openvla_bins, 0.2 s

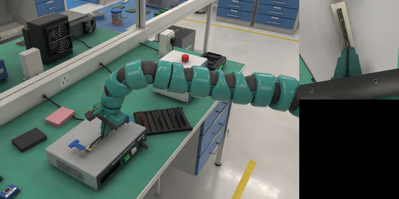R -162 120 1071, -24 72 65, -81 -52 28, 3. Camera 797, 1 -84 -55

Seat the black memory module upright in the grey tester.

128 128 128 128 128 128 43
